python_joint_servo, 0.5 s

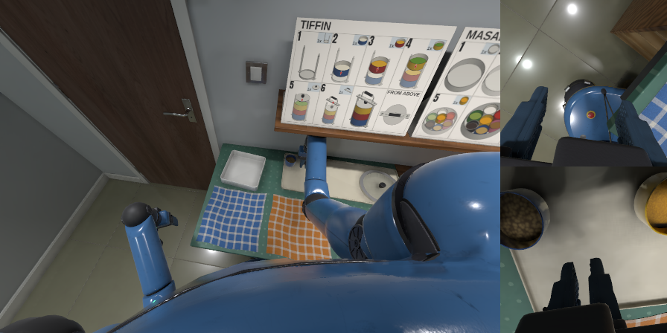R joints 26 24 77 0 -101 -1, 526 -435 83, -1 0 -100, -43 -90 0, 15. L joints 8 -9 121 1 -104 -8, 398 255 105, 15 0 -99, 0 -100 0, 70. Torso joints 719. Base. Camera 98 -20 852, 53 -16 -83, -28 -96 0
right.servo_j([0.456, 0.411, 1.343, -0.002, -1.761, -0.015])
right.gripper.move(0.015)
left.servo_j([0.139, -0.157, 2.119, 0.023, -1.815, -0.133])
left.gripper.move(0.070)
torso.move(0.719)
base.move(0.000, 0.000, 0.000)

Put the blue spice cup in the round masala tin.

right.servo_j([0.335, 0.648, 0.948, 0.003, -1.596, 0.107])
left.servo_j([0.139, -0.158, 2.121, 0.023, -1.816, -0.133])
